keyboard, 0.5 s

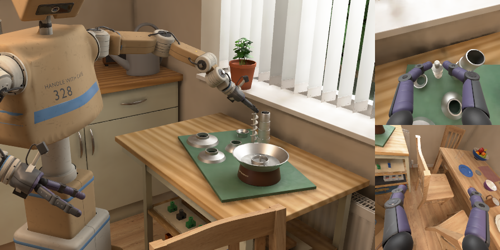R -242 515 848, 86 50 1, 17 -28 -94, 126, tips 0 -74 146, 0 74 147. L 287 606 1770, 72 65 24, 31 0 -95, 21, tips 0 19 146, 0 -18 146. Base. Camera 776, 0 36 93, 100 -1 0

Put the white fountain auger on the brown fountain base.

L> d2 f1 w1 x21 thumb 0 -5 0 index 0 4 0
